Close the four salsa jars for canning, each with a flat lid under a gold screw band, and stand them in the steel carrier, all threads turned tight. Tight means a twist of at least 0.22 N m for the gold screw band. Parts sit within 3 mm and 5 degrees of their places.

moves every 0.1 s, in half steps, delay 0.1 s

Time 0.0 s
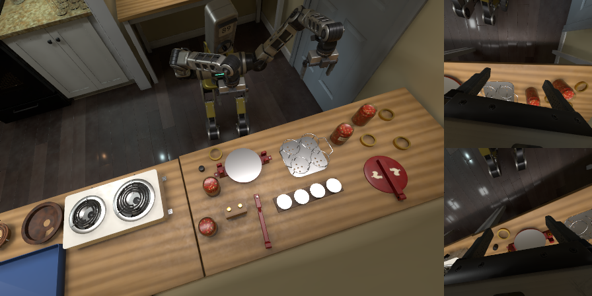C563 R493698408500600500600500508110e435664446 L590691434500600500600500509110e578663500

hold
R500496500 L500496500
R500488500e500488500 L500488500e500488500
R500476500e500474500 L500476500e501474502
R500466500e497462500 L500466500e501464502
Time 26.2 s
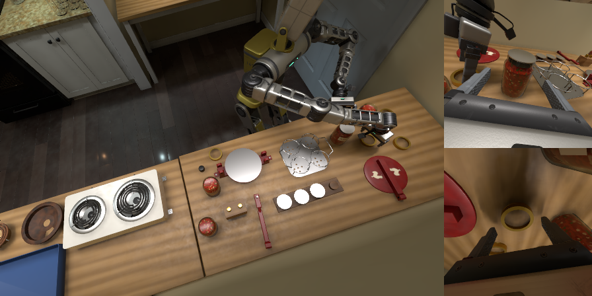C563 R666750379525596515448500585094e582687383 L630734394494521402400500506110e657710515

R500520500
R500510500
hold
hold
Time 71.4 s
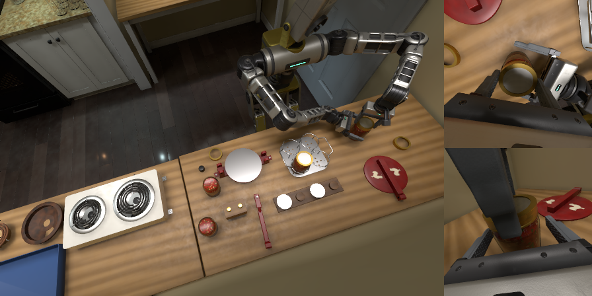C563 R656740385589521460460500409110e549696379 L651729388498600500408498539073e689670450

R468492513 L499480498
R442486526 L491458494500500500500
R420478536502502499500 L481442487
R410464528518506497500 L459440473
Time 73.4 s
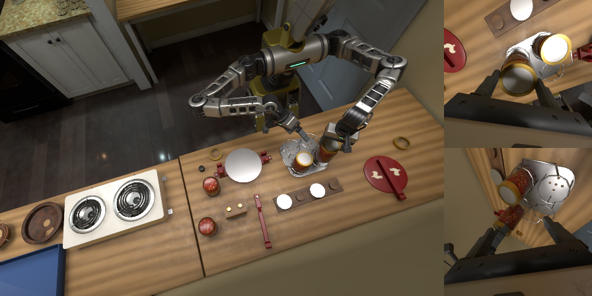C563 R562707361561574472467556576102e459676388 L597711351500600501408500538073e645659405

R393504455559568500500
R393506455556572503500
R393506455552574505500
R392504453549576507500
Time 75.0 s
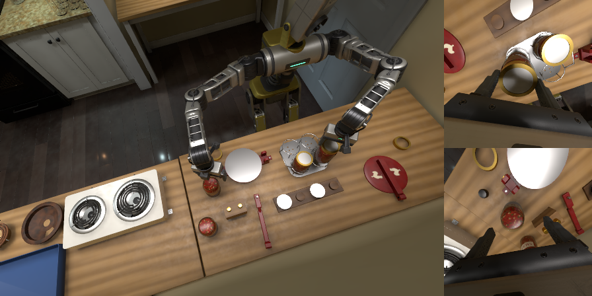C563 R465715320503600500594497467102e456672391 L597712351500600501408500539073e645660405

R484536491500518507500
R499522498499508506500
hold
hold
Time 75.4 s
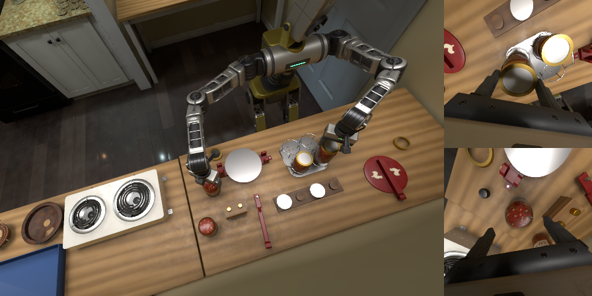C563 R463720319500600500591500459102e457674390 L597712351500600501408500539073e645660405

hold
hold
R501512502 L501504502
R504528502 L500518500
R504546502 L500536500
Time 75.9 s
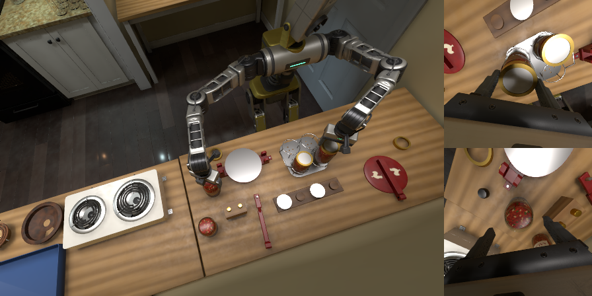C563 R463723319500600500591500459102e456675390 L597715351500600501408500539073e646661404

R502556503 L498546501e502518496
R502546503 L498550501e503520498
R501526502 L500544500e499518496
R500510500 L501530502
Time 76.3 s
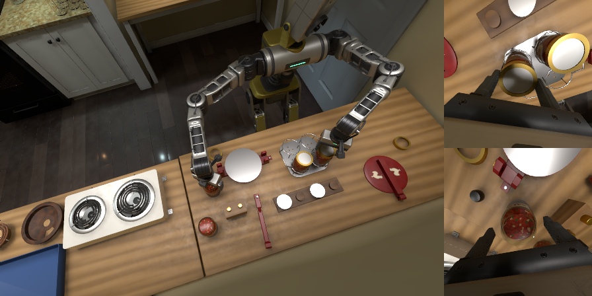C563 R464732319500600500591500459102e456678391 L597726351500600501408500539073e646666403

R500502500 L501512502
L498502501
hold
hold
L500500500
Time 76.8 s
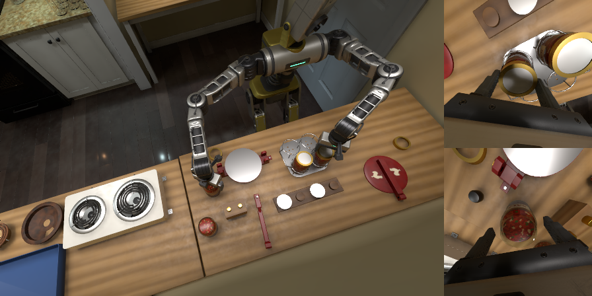C563 R464733319500600500591500459102e456678391 L597728351500600500408500539073e646667403

L500504500500500500519
hold
hold
hold
hold
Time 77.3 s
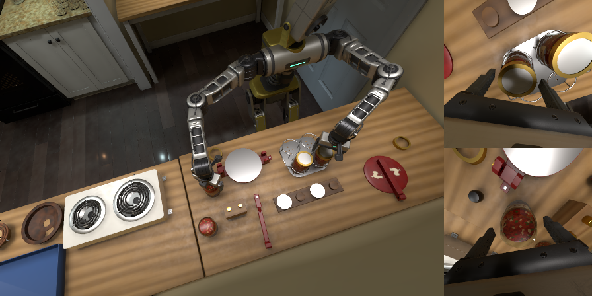C563 R464733319500600500591500459102e456678391 L597729351500600500408500539092e646667403

hold
R500514500
R500528500
R500532500
R500526500
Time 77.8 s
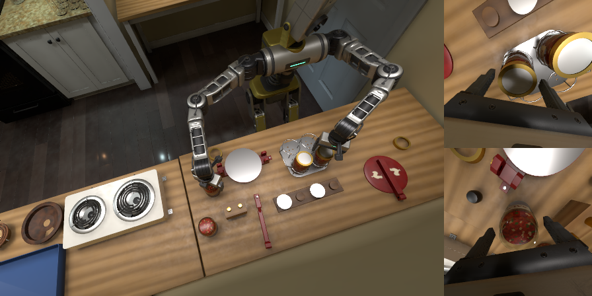C563 R464736319500600500591500459102e456679391 L597729351500600500408500539092e646667403

R500516500
hold
hold
R500498500500500500460
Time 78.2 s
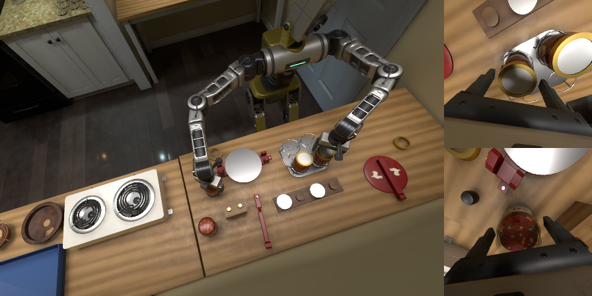C563 R464740319500600500591500459102e456680391 L597729351500600500408500539092e646667403

R498498501500500500460
R500500500500500500469
hold
hold
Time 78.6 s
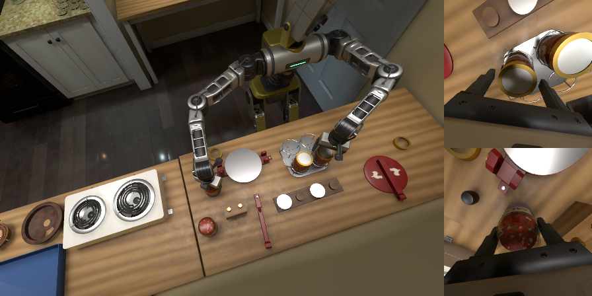C563 R464739319500600500591500459078e456680391 L597729351500600500408500539092e646667403

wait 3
R498492501 L500486500
R498482501 L500468500
R500460500 L501446502
R503440498 L501432502
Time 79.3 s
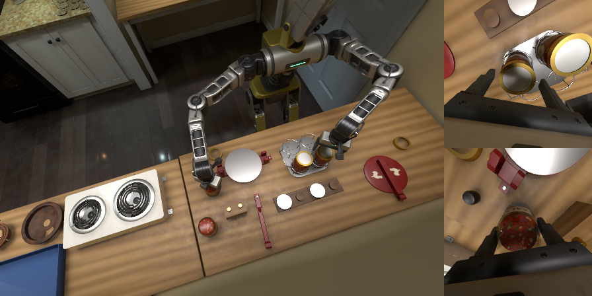C563 R463738319500600500591500459078e456679391 L597724351500600501408500539092e646664404

R502428499e502474499 L501440502e495466506
R500416500e503470498 L498460501
R501420502e503476500 L500480500
R503436500e504482499
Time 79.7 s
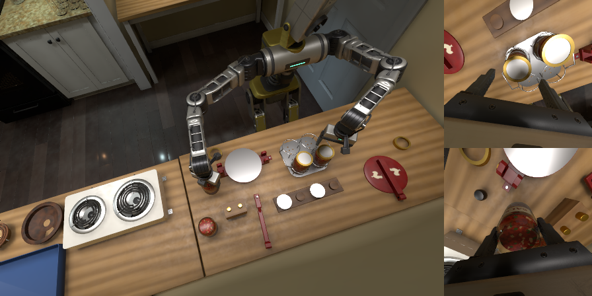C563 R463724319500600500591500459078e456675391 L597713351500600500408500538092e645660405

R502458499e507488495
R500474500e503492500
R500486500
R501492502
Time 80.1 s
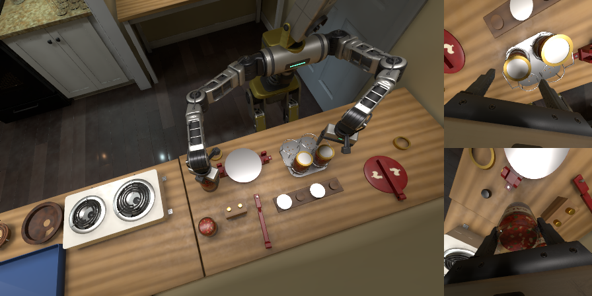C563 R464714319500600500591500459078e457672390 L597712351500600501408500539092e645659405

hold
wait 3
L501500502
L502500503
hold
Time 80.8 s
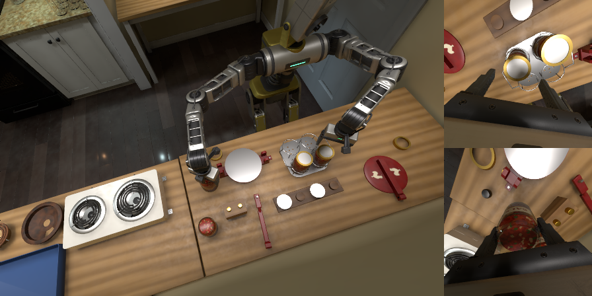C563 R464714319500600500591500459078e457672390 L597712351500600501408500539092e645659405

hold
hold
B500500504
B500500516
B500500533
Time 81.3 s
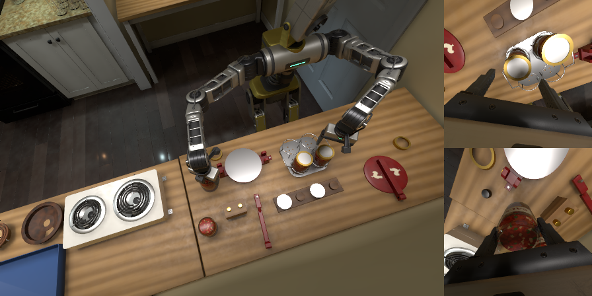C563 R464714319500600500591500460078e457672390 L597712352500600501408500538092e646659405

R506494498 L504500499 B500500548
B500500559
R504494499 L504500502 B500500564
B500500564
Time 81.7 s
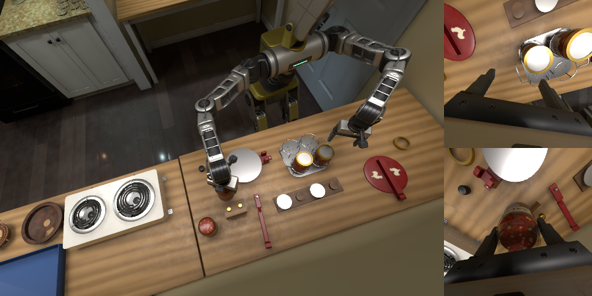C563 R490714305500600500597500475078e474672371 L616712359500600501403500523092e656659422

B500500559
L498498501 B500500549
B500500536
R497494502 B500500519
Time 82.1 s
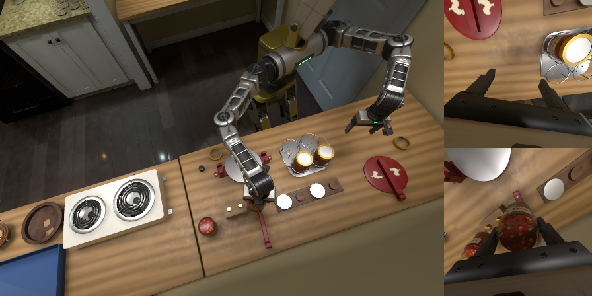C563 R519714295500600500600500492078e490672359 L634712370500600500400500506092e662659438

R496494501 L497500500
R494496502
hold
hold
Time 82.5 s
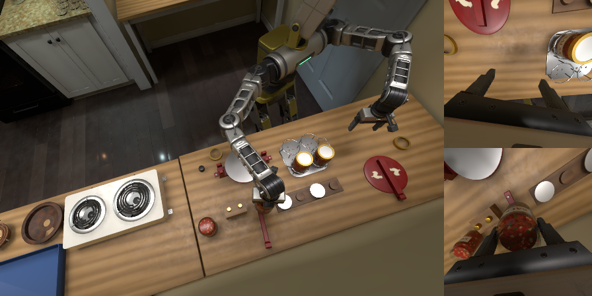C563 R521714295500600500600500493078e490672359 L635712371500600500400500504092e662659438

hold
R509492499 L516504501500488500500
R520486493 L533512502498472501500
R542476487 L557522502496448501500
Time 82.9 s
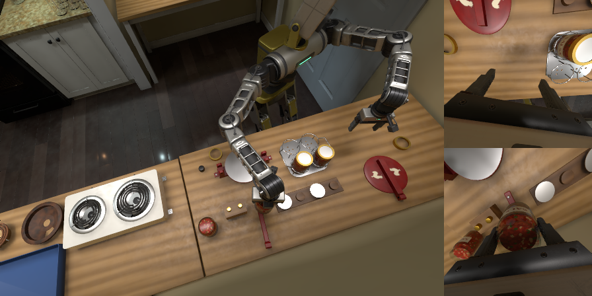C563 R523714294500600500600500494078e493671358 L637713371500600500400500497092e664660439

R562470484 L577528502496426501500
R579466484 L584528502497410502500e524508524
R590466489 L582528502497404502500e520506522
R594470503 L576526501495402503500e519510521
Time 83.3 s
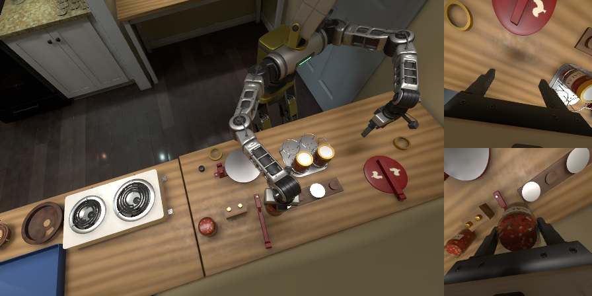C563 R538708291500600500600500494078e508668353 L654719372499600497419498442092e669662444

R596476519 L573526503495402503500e518512519
R593480533 L570524502496404505500e514512517
R591484539 L569524501495404506500e512510514
R589488543 L567526502495402506500
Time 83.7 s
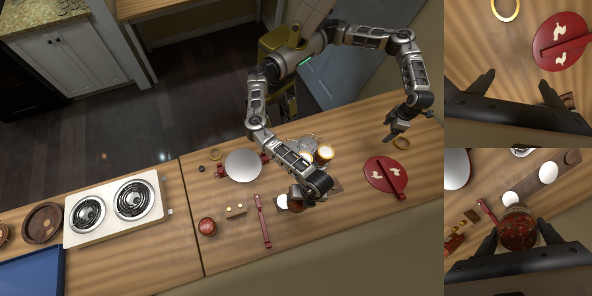C563 R559704295500600500600500494078e518666352 L670725372499600493480493402092e673665448

R589490548 L567524502496402508500
R587492552 L569526501497404509500
R585492553e540492501 L570526500495404511500
R584494554e541490503 L572530501495402511500
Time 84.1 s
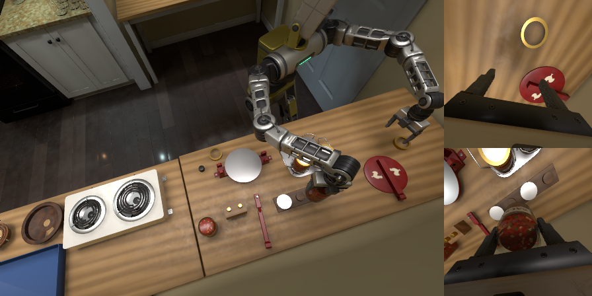C563 R578703306500600500600500494078e526665352 L686731372499599490553492416092e674670449

R584494554e545492505 L576534503495404511500
R582494555e551496506 L574542502495408511500
R583496557e553496509 L565550499495418511500
R582496558e557496512 L539548500499440508500
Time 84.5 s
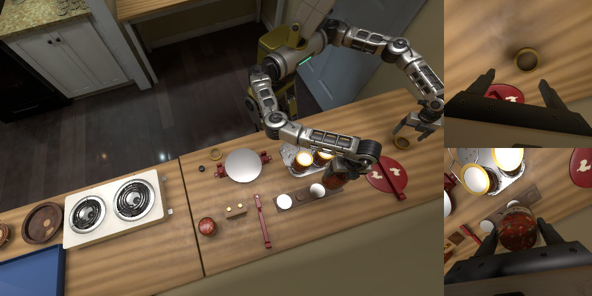C563 R597703318500600500600500494078e537664353 L702740372499599485596497473092e671678444

R580498559e559496515 L513536501499464506500
R580498559e560496519 L503518500498484501500
R579498562e562494523
R576502564e559498525
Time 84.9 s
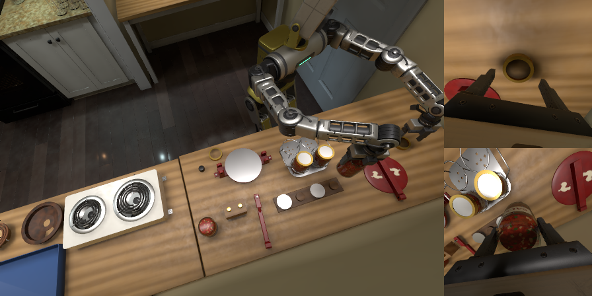C563 R615704331500600500600500494078e551664357 L705746372499599484600500496092e670681443

R575504565e561502528
R573508566e559502532
R568512570e554504533
R560518575e545508530
